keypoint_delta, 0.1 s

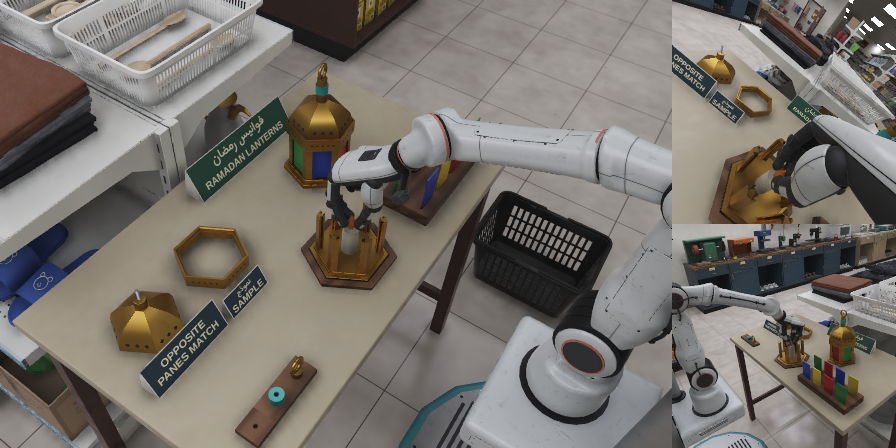R 79 942 840, 0 100 -1, -88 1 47, 7, tips 22 52 177, 34 81 178, 9 80 178, -14 61 79, -31 59 72. Base. Camera 1059, 4 75 66, 100 -5 0

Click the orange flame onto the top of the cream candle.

R500501500495499502507499496t501515496i499494498m500492496r500500500l501500500 B500500500
